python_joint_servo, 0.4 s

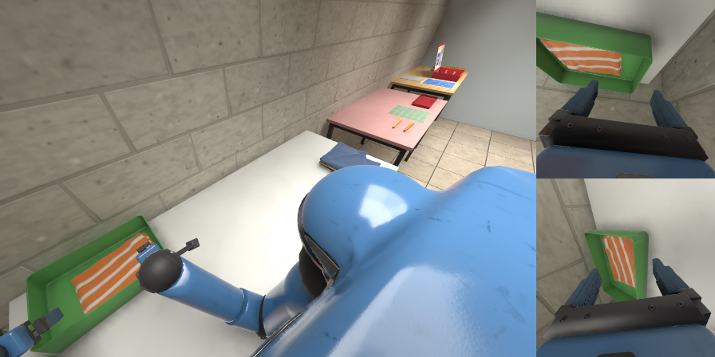R joints -33 10 134 -21 -105 -72, 497 -40 178, 67 2 -74, -74 -2 -67, 90. L joints 4 13 133 6 -106 -6, 550 227 187, 64 -5 -76, 9 100 1, 92. Torso joints 597. Base. Head -50 42. Camera 84 -64 730, 48 -57 -67, -76 -64 0
right.servo_j([-0.568, 0.174, 2.333, -0.362, -1.832, -1.252])
right.gripper.move(0.090)
left.servo_j([0.071, 0.227, 2.315, 0.103, -1.844, -0.099])
left.gripper.move(0.092)
torso.move(0.597)
base.move(0.000, 0.000, 0.000)
head.move(-0.871, 0.734)

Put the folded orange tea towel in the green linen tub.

finish()
